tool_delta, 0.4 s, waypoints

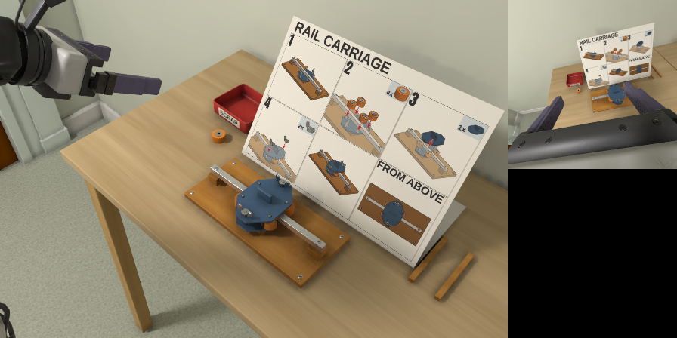R -174 388 571, 63 53 57, 70 -5 -72, 110. Base. Camera 748, 0 71 70, 100 0 0

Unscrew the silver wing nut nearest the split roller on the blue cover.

R465525553508473460460
